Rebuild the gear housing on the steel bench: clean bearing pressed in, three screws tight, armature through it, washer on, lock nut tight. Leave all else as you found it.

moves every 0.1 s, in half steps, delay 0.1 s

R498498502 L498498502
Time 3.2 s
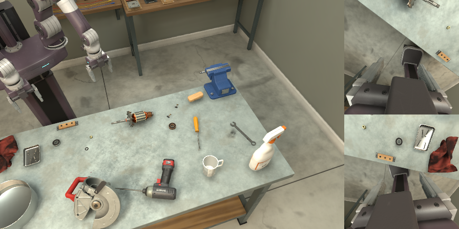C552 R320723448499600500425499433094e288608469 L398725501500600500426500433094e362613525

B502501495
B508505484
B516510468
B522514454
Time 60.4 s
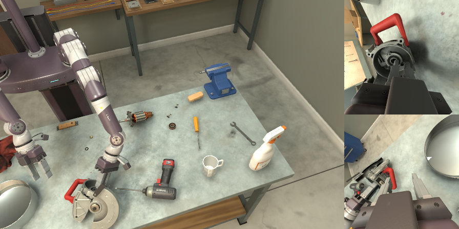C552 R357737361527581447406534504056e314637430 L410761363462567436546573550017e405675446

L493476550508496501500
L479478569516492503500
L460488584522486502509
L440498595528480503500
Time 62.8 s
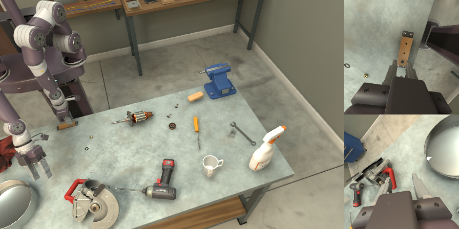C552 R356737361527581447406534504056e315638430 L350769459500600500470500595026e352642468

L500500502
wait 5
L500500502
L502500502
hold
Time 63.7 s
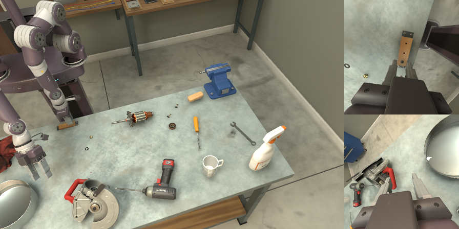C552 R356737361527581447406534504056e314638430 L350769460500600500470500595026e352642468

hold
L500504502500500500491
L499508504
L499512504
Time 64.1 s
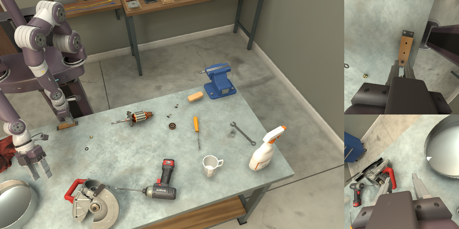C552 R356737361527581447406534504056e314638430 L350770460500600500470500595017e352643468

L499516504
L499516504
L499514504
L500508502
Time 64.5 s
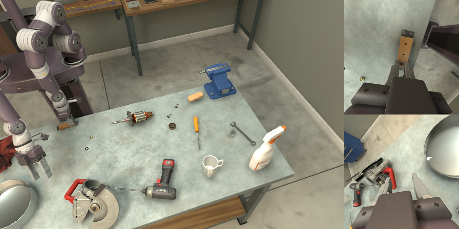C552 R356737361527581447406534504056e314638430 L350773460500600500470500595017e352646468

L500504502
hold
hold
hold
L500498502500500500490
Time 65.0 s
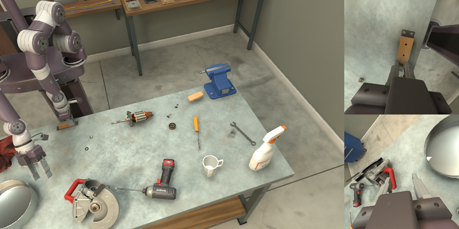C552 R356737361527581447406534504056e314638430 L350775460500600500470500595017e352648469

hold
hold
hold
hold
L498500502500500500497
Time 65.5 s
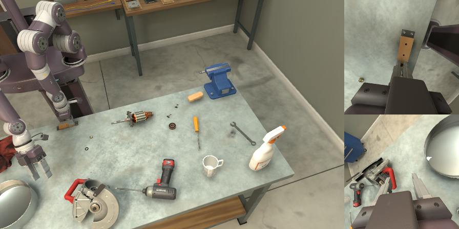C552 R356737361527581447406534504056e314638430 L350774460500600500470500595008e352648468

hold
hold
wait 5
L500494502
L500488502
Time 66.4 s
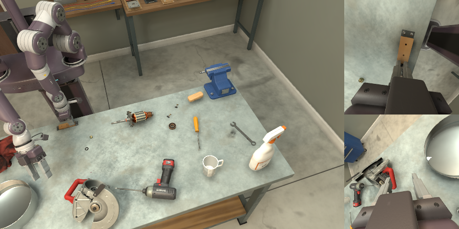C552 R356737361527581447406534504056e315638430 L350774460500600500470500595008e352648468

L502476498500496500500
L505464493498494500500e510468510
L516456479498486500500e521464518
L529452463498474502500e532464512
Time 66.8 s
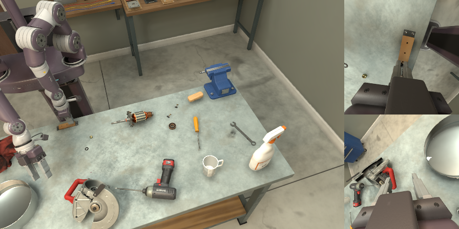C552 R356737361527581448406534504056e314638430 L351769459500600500468500595008e353643469

L545456443497462504500
L556460425495454503500
L562466414493452503500
L565468408493450503500
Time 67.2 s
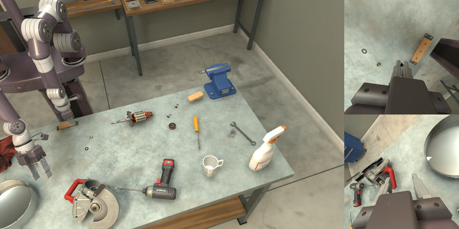C552 R356737362527581447406534504056e314638430 L360760447498600497444501583008e362636470

L566470406493452507500
L566472404492454509500
L564474402490458512500
L561478399487462514500
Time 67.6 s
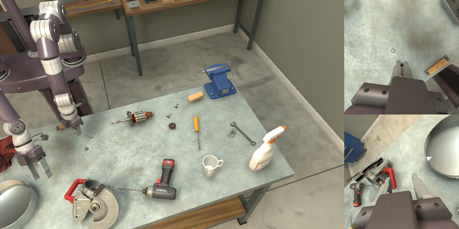C552 R356737361527581447406534504056e314638430 L374754426494599491418501558008e371636466

L557482397485464518500
L556486394482466521500
L556490392475468526500
L556494390468472529500
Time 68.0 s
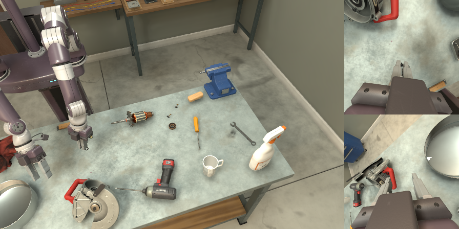C552 R357737361527581447406534504056e315638430 L387750403484596478406492533008e381642460

L556496392464478530500
L553498398460482531500
L543502408461486527500
L532508424466490522500
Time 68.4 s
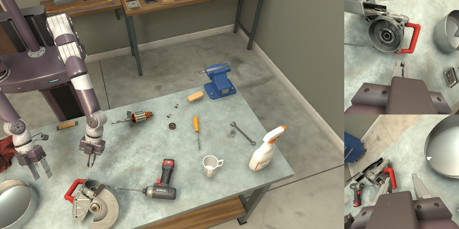C552 R357737361527581447406534504056e314637430 L399749379469582452405476521008e393658455

L516512444473494513500
L503516462482496507500
L496514479
L492510488
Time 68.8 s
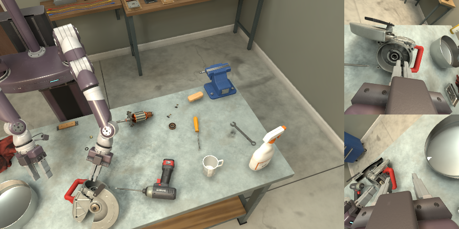C552 R357737361527581447406534504056e314637430 L404752366463568436407469521008e397673453

hold
L494502501
hold
hold
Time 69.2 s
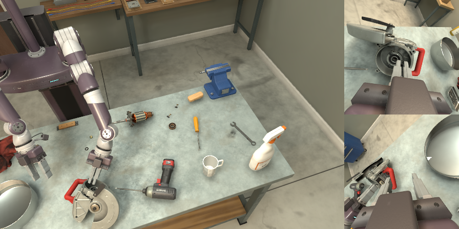C552 R357737361527581447406534504056e314637430 L403753364463567436407469521008e397675452

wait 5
L498498502
L496500499
L494504497
L494504497
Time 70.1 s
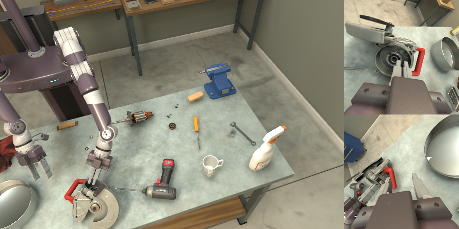C552 R357737361527581447406534504056e314637430 L403754364463567436407469521008e397676452

L494502497502500500500
L494504497
L494504497500500498500
L494502497500500498500
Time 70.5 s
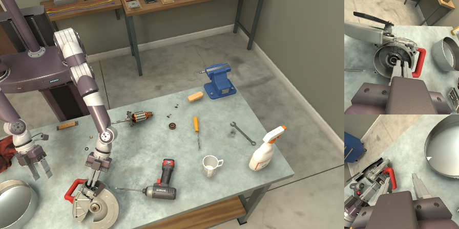C552 R357737361527581447406534504056e314637430 L402755362463568436407469521008e397677450

L494502499
L496502499
hold
L498498500
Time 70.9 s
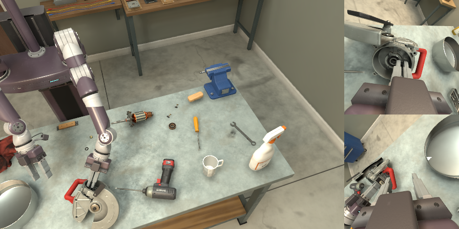C552 R357737361527581447406534504056e314637430 L401756362463568437407469521008e396678450

L496500499
hold
hold
L496500499
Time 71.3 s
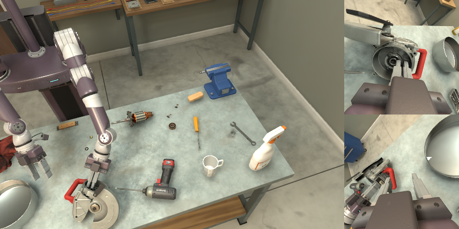C552 R357737362527581447406534504056e314637430 L401757361463568437407469521008e396679450

L496502499
L498498502
hold
L498498502
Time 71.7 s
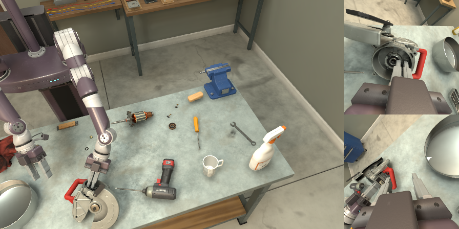C552 R357737361527581447406534504056e315638430 L401757361463568437407469521008e396679450

hold
hold
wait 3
L497496504
L499496504
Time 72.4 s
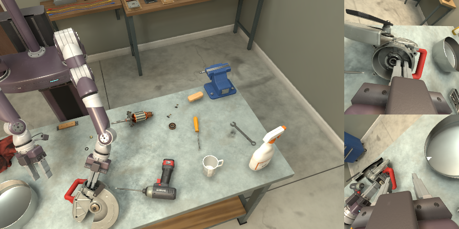C552 R357737361527581447406534504056e314637430 L401757361463568437407469521008e396679450

hold
L499494504
L497496504
hold
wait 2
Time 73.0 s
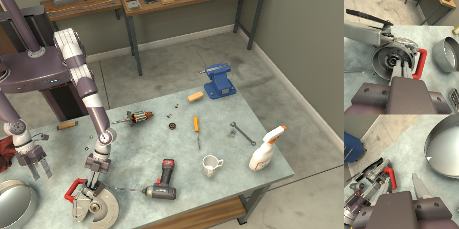C552 R357737361527581447406534504056e314637430 L401757361463568437407469521008e396678450

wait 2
R505506505 L498496502500500500509
R517516505 L497496504
R533526508 L501492508
R545538508498502498500 L506486513
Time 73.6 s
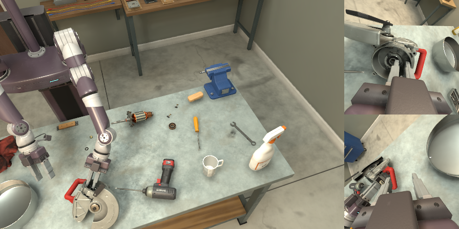C552 R361740362527581448406534504056e318641429 L401756362463568437407469521017e396677450

R556548506 L512474524
R560554503 L518458536500500500513
R555554498498502498500 L524438547
R545550490 L527424554500502500540
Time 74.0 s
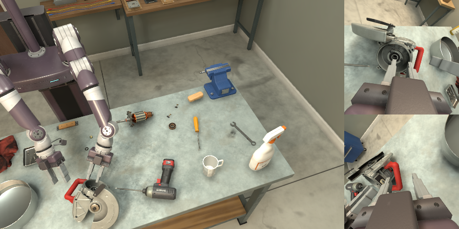C552 R372751362527580447406534505056e325651429 L405749367464568436407469520030e397672453

R531542483 L523420551500502500540
R518536481 L519428542502500500524
R509528481 L513444531
R507520485 L507462519
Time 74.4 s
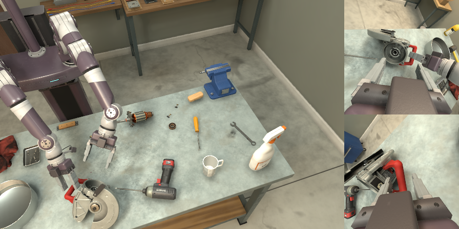C552 R378760359527580446406535506056e329665427 L410734377464568436407469520084e399657461

R504512489 L502478511
R501506494
hold
hold
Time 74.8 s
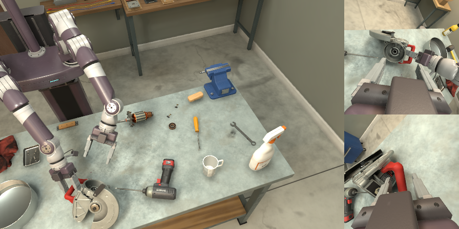C552 R380763356527580446406535505056e329671427 L411730379463568437407469520084e399653463

hold
hold
R495498503500500500460
R495498503500500500460
R497498504500500500460
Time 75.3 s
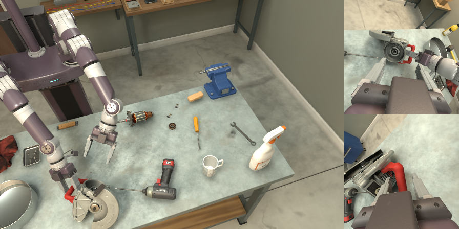C552 R380763356527580446406535505051e329671427 L411730379463568437407469521084e399653463

R495498503500500500478
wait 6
L496496501
hold
hold
hold
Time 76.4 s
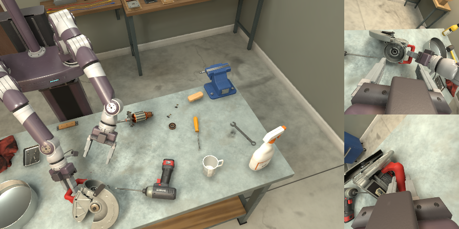C552 R380763356527580446407535506022e329671427 L411730379463568437407469521084e399653463

R495498503
hold
R493498503 B500502500
R490498500
R490498500 B500503500
R488498500 B500504500
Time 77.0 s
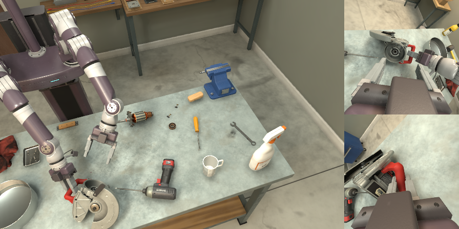C552 R380763356527580446407535505022e329671426 L412730379463568437407469521084e399653464

R486498499 B500505500
R486498499 B500505500
R484498499 B500506500
R482498499 B500507500
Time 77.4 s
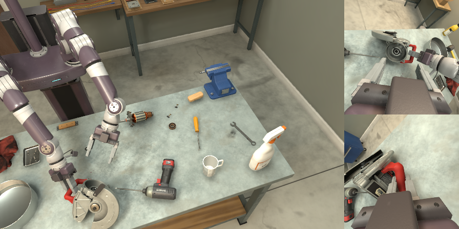C552 R380763356527580446407535505022e330670426 L414730380463568437407469521084e401653464

R480498498 B500508500
R480498496 B500508500
R478498496 B500509500
R476498496 B500510500
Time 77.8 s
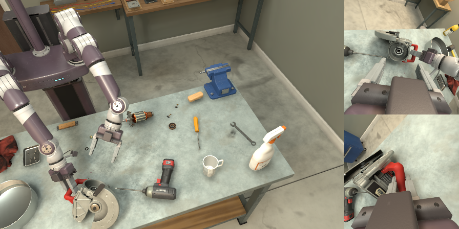C552 R380763356528580447407535505022e331668426 L417730381463568437407469521084e404653465

R476498496 B500510500
R474498495 B500511500
R472498495 B500511500
R472498495 B500512500
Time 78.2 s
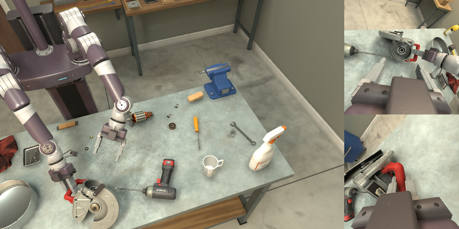C552 R380763356528580447407536504022e334667426 L421730382463568437407469521084e409653466

R473498493 B499512500
R469498492 B499513500
R469498494 B500513500
R467498494e487500494 B500514500
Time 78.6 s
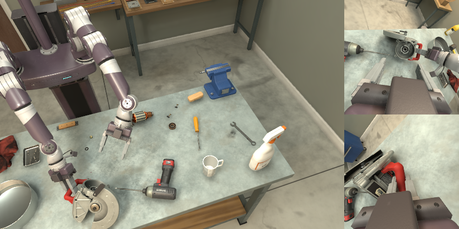C552 R379763356528580447407535504022e336666426 L427730384463568437407469521084e415653469

R467498492e485496491 B500514500
R467498492e485496493 B500515500
R465498492 B500515501
R465498492 B500516501
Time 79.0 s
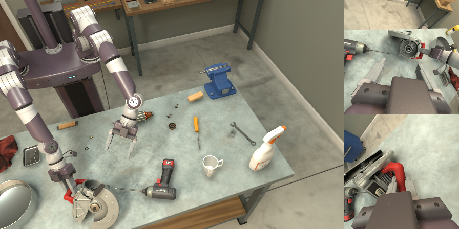C552 R379763356528580447407535504022e338665427 L433730386463568437407469520084e420653470

R465498492 B500516500
R465498492 B500516500
R465498492 B500516500
R463498491 B499517500
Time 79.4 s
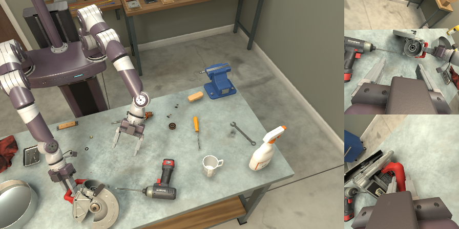C552 R379763356528580447407535504022e340666428 L440730388463568437407469520084e427653472

R463498489 B499517500
R463498491 B500517500
R461498491 B500517500
R461498491 B500517500
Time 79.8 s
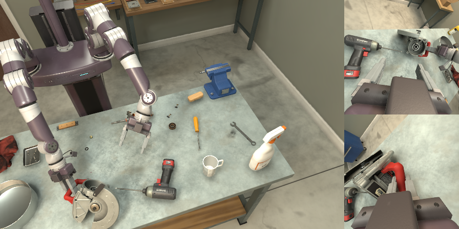C552 R379763356528580447407535504022e342667431 L447730390463568437407469520084e434653475

R461498491 B500517500
R461498491 B500517500
R463498491498504500500 B500517500
R461498491 B500517500
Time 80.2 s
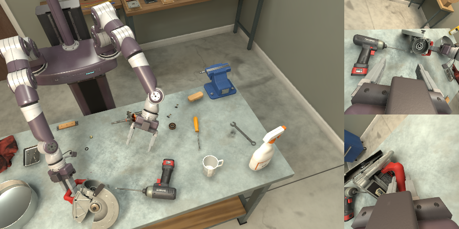C552 R379763356528580447407535504022e344669434 L455730393463568437407469520084e443653478

R461498489 B499517500
R463498489 B499517500
R463498489 B500517500
R463498491 B500517500
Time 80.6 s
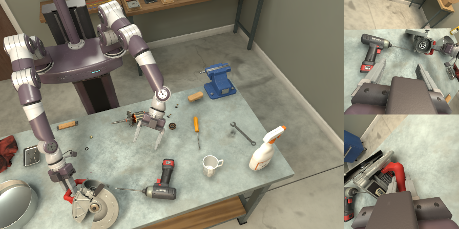C552 R379763356528580447407535504022e346670436 L461730395463568437407469520084e448653480

R463498489 B500517501
R463498489 B500516501
R467498490 B500516500
R467498490 B500516500
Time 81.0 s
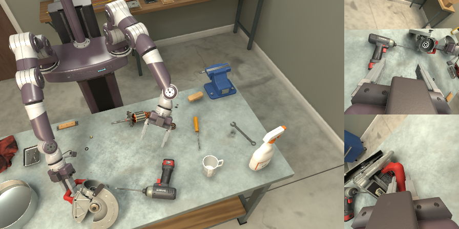C552 R379763356528580447407535504022e349671437 L469730398463568437407469520084e455653482

R467498490 B500515500
R469498490 B500514500
R469498490 B499514500
R469498490 B499514500
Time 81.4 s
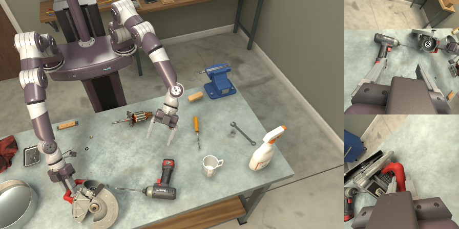C552 R379763356528580447407535504022e351672439 L475730399463568437407469520084e461653484

R471498493 B500514500
R473498493 B500513500
R473498491 B500512500
R475498491 B500512500
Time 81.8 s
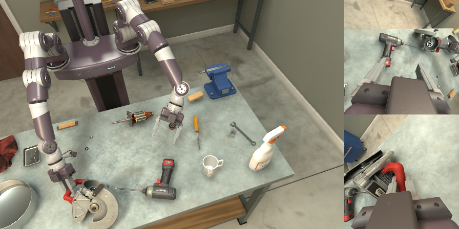C552 R379763356528580447407535504022e354673440 L480730401463568437407469520084e467653486

R475498493 B500512500
R477498494 L498498502 B500511500
R479498494 B500510500
R479498494 B500509501
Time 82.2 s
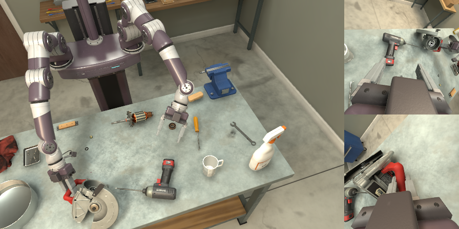C552 R379763356528580447407535504022e356673441 L485730403463568437407469520084e472653487

R481498494 B500509501
R483498495 B500508500
R485498495 B500507500
R487498496 B500507500
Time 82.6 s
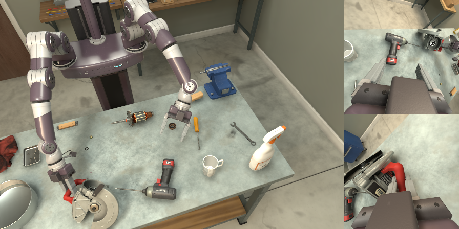C552 R379763356528580447407535504022e358674442 L489730404464568437407469520084e476653489

R487498496 B500506500
R489498496 B500505500
R491498496 B500504500
R492498497 B500504500
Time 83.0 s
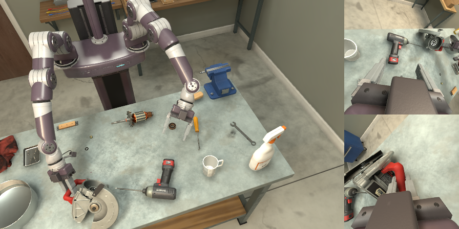C552 R378763356528580447407535504022e359674442 L491730405464568437407469520084e479653490

R492498499 B500503500
R494498499 B500502500
B500502500
hold
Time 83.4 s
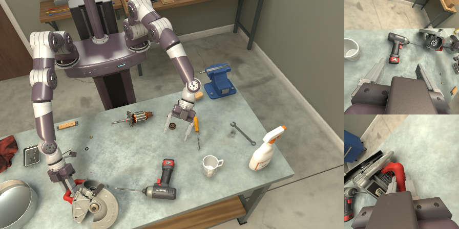C552 R378763356528580447406535504022e359675442 L492730405464568437407469520084e480653490

hold
R500498500
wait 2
R500498502500500500500
L500502502
Re500502500 L500508502e500512498
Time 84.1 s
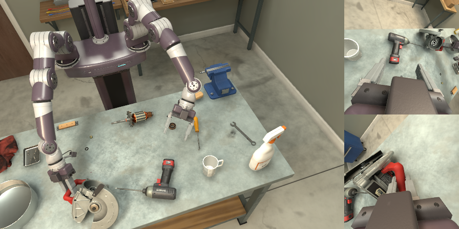C552 R378763356528580447406535504022e360675442 L492730405464568437407469520084e480653490

R500496502e500502500 L500514502e500520500
Re502504500 L499518504e498524500
Re502504500 L497522504e500526498
Re502502500 L497526504e501528496
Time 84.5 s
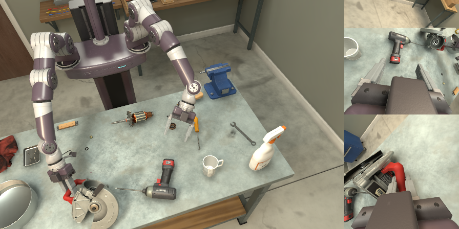C552 R378763356528580447406535504022e359675443 L493733405464568437407469520084e480656490

Re502502500 L500526502e501528496
R500496502e502502500 L500520502e501522496
Re502502500 L499512504e500514498
Re502502498 L499506504e500510498
